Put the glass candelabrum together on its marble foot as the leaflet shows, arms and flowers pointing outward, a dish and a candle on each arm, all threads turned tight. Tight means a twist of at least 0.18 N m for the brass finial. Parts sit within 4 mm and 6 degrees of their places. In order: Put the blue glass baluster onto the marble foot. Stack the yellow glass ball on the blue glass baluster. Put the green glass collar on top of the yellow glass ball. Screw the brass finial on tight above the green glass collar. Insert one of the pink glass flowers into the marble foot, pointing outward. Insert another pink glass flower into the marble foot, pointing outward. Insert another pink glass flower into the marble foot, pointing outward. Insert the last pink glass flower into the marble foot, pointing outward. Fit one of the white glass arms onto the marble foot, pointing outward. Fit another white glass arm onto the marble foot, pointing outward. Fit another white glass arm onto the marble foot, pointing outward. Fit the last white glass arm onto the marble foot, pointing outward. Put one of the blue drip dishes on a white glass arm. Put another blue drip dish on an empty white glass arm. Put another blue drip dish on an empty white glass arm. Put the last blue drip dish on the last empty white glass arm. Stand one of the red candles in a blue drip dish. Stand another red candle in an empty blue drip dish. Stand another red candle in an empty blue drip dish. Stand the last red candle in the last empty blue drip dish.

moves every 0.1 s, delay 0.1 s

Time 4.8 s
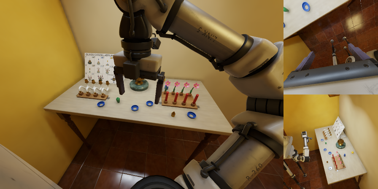C538 R494545309500600500592500462110e569530283

hold
R500498500
R500494500e500494500
R500488500e500487500
R500482500e500481500
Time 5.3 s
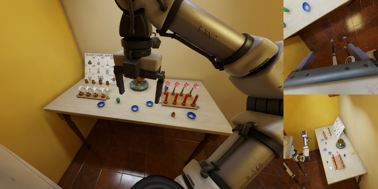C538 R494545309500600500592500462110e569531283

R500477500e499478500
R500473500e498476500
R500476500e499478500
R500479500e500480500
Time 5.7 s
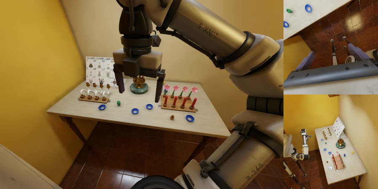C538 R494543309500600500592500462110e569531283

R500480500e500480500
R500481500e500480500
R500481500e500480500
R500480500e500480500
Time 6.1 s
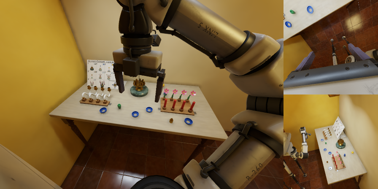C538 R494544309500600500592500462110e569531283

R500480500e500480500
R500480500e500480500
R500481500e500480500
R500480500e500480500
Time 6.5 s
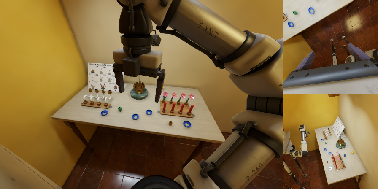C538 R494543309500600500592500462110e569531283

R500480500e500480500
R500480500e500480500
R500481500e500480500
R500483500e501482500
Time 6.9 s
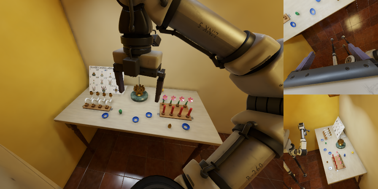C538 R494543309500600500592500462110e569531283

R500488500e502485500
Re502492500
hold
hold
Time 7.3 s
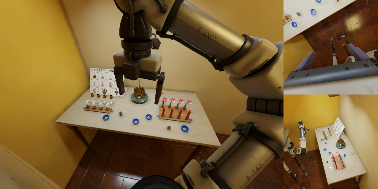C538 R494546309500600500592500462110e569530283

hold
hold
B502501500
B508506500
B517513500
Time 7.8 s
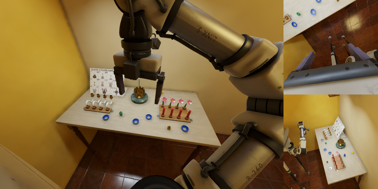C538 R494545309500600500592500462110e569530283

B527521500
B536528500
B544533500
B549536499
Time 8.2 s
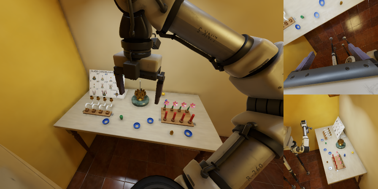C538 R494545309500600501592501462110e569530283

B551538499
B552539500
B552539500
B549537500
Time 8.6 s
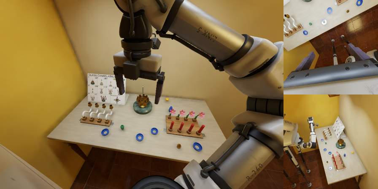C538 R494545309500600500592500462110e569530283

B544534500
B538529500
B530523499
B521515500
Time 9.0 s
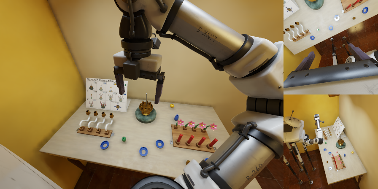C538 R494545309500600500592500462110e570530283

B511508500
hold
hold
hold
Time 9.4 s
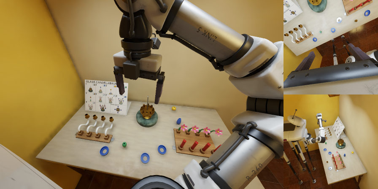C538 R494545309500600500592500462110e569530283

hold
hold
hold
hold
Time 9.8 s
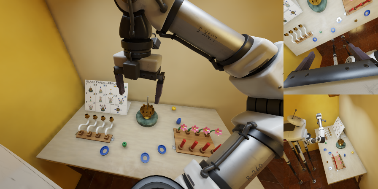C538 R494545309500600500592500462110e569530283

R502498503501505501460
R504498507501512501460
R507507511502520502460
R509519515504527503460
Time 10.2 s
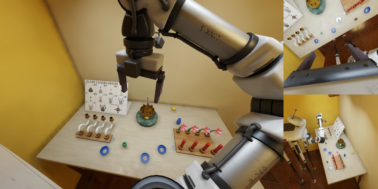C538 R495545311499600502587502451097e570530281

R512530520505533502460
R514535522506538501460e511498471
R516536523506540500468e509502481
R517534523505541499500e508511498
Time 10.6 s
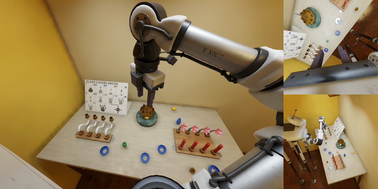C538 R501558319499600510552509415040e575530272

R517533523504541498500e504509506
R518531523503542496500e501507510
R518528521502542495500e497504513
R517527521500542495500e495504517
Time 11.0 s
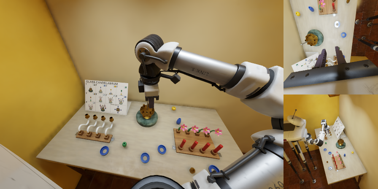C538 R508572329510599512494512401029e576533273

R517526521499543495500e493502519
R516526520498543495500e493506522
R516525519496543496500e491503520
R515525519495543497500
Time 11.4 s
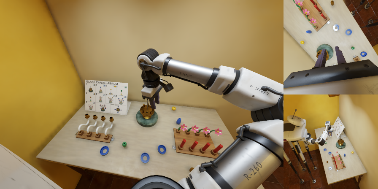C538 R516583338521598498437512423029e574535281

R514524519494543497500
R512523519493542498500
R511523520493542499500
R510524521493543500500
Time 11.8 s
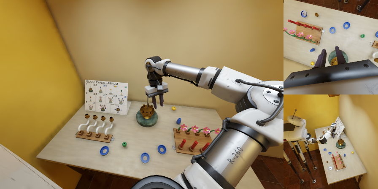C538 R522594346516596476404510475029e569535289

R508523521493543502500
R507523522492542503500
R505523524492542505500
R502524525493542506500
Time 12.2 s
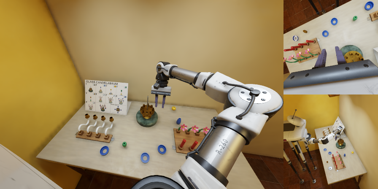C538 R525604355492592462407507537029e568542296

R501524527494542507500
R499524528495542508500
R495524531496542510500
R493525533497542511500
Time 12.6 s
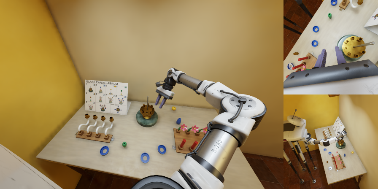C538 R525614367459586469446504584029e571552298

R492525533499540511500
R491525531500536510500
R492524526501529508500
R493523520502522507500
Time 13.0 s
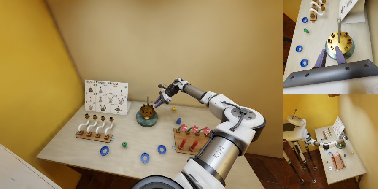C538 R522625381436577497498502600029e576563295

R496520512502514504500
R497516506502507502500
R499509503
hold
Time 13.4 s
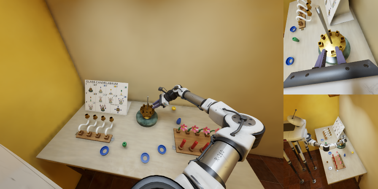C538 R521633386433573511516500599029e578569293

hold
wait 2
R491503502
R482507504500500499500
R476512505
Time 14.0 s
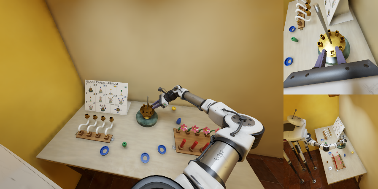C538 R520634386433573511516500599029e578569294

R477515504
R482514503
R489511502
R493510501
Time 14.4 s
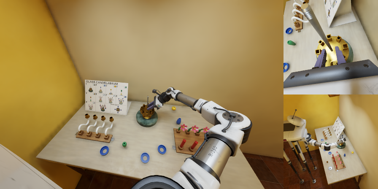C538 R510639388433574511516500599029e575571298

R494509501
R497506501
hold
hold
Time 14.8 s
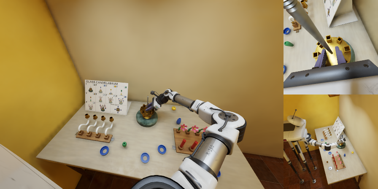C538 R508643388433574511516500599029e574573300

R500499500500500500470
hold
R500500500
hold
hold
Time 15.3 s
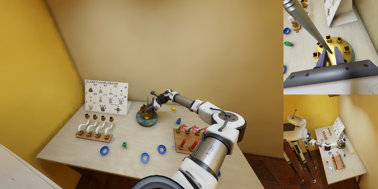C538 R508643388433574511516500599017e574573300

hold
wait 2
R499500494
R498500487
R497500482
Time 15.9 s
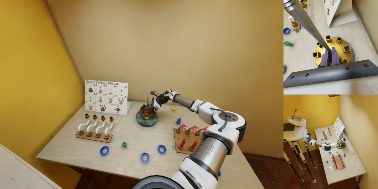C538 R508643388433574512517499599007e575573299

R496500477
hold
R498500489
hold
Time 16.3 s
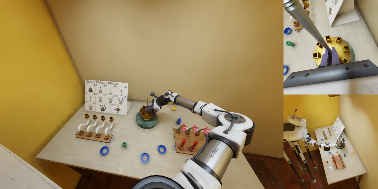C538 R507643384434574512517499598007e577571296

hold
R499500494500498500522
R499500495
hold
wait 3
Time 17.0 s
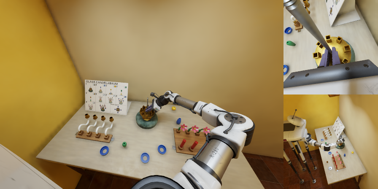C538 R507643383433574511516500599017e577571296

hold
hold
hold
hold
